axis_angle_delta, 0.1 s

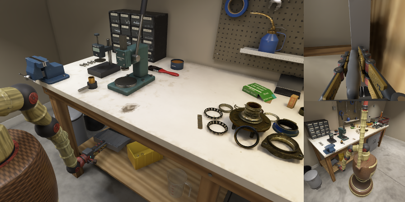R 658 197 327, 99 10 -9, -9 -1 -100, 21. Camera -40 -754 1380, 70 50 -51, 59 -81 1

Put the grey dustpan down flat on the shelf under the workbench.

position: 0.0 0.0 -1.6; rotation: 0.12 -0.99 0.06 0.6; gripper: 0.0
